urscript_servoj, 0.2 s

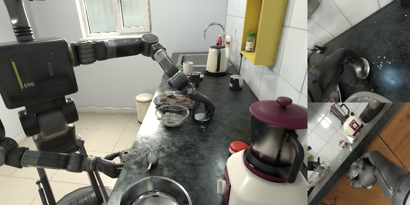R joints 11 1 -58 75 -135 -8 -127, 363 220 854, 3 100 -9, 100 -3 0, 68, tips 15 6 124, 21 88 125, 4 89 125, -13 89 122, -28 89 109. L joints 95 83 -119 93 -133 60 -85, 410 609 926, 4 0 -100, -43 -90 -1, 72, tips 15 -2 124, 22 -89 125, 4 -89 125, -13 -82 121, -28 -84 109. Torso joints 369. Camera 980 -40 1410, -76 50 -42, 57 82 -6
servoj([0.1909, 0.0235, -1.0085, 1.3060, -2.3584, -0.1388, -2.2241]) # right
rq_move(74) # right
set_thumb([0.015, 0.006, 0.124]) # right
set_index([0.021, 0.088, 0.125]) # right
set_middle([0.004, 0.089, 0.125]) # right
set_ring([-0.013, 0.089, 0.122]) # right
set_little([-0.028, 0.089, 0.109]) # right
servoj([1.6613, 1.4475, -2.0824, 1.6204, -2.3222, 1.0436, -1.4831]) # left
rq_move(65) # left
set_thumb([0.015, -0.002, 0.124]) # left
set_index([0.022, -0.089, 0.125]) # left
set_middle([0.004, -0.089, 0.125]) # left
set_ring([-0.013, -0.082, 0.121]) # left
set_little([-0.028, -0.084, 0.109]) # left
set_torso([0.369])

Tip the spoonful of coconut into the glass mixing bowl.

rq_move(114) # right
set_thumb([0.015, 0.027, 0.122]) # right
set_index([0.021, 0.077, 0.125]) # right
set_middle([0.004, 0.083, 0.124]) # right
set_ring([-0.013, 0.085, 0.122]) # right
set_little([-0.028, 0.090, 0.109]) # right
servoj([1.6425, 1.3364, -2.0669, 1.5928, -2.3052, 1.0835, -1.4365]) # left
rq_move(104) # left
set_thumb([0.016, -0.034, 0.122]) # left
set_index([0.021, -0.071, 0.124]) # left
set_middle([0.004, -0.080, 0.125]) # left
set_ring([-0.013, -0.079, 0.121]) # left
